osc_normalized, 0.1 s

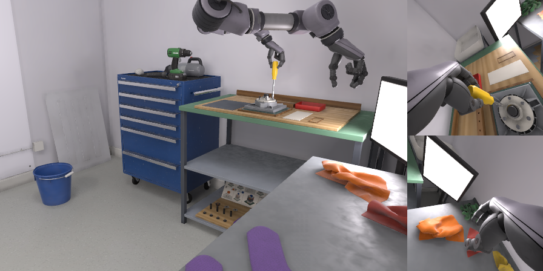R 381 -399 1119, 0 0 -100, 98 -18 0, 41, tips 15 19 124, 23 75 126, 5 75 125, -11 40 66, -27 38 59. L 467 428 1107, 1 7 -100, -89 45 2, 20, tips 15 -28 124, 22 -64 125, 5 -62 125, -12 -43 56, -28 -40 50. Base. Camera -206 -1330 1243, 15 95 -29, 99 -15 1

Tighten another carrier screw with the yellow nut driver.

[0.000, 0.000, 0.000, 0.000, 0.000, 0.000, 0.13, 0.000, 0.000, 0.000, 0.000, 0.000, 0.000, 0.000, 0.000, 0.000, 0.000, 0.000, 0.000, 0.000, 0.000, 0.000, 0.004, 0.001, -0.001, 0.000, -0.002, -0.343, 0.88, 0.000, 0.000, 0.000, 0.000, 0.000, 0.000, 0.000, 0.000, 0.000, 0.000, 0.000, 0.000, 0.000, 0.000, 0.000, 0.000, 0.000, 0.000]
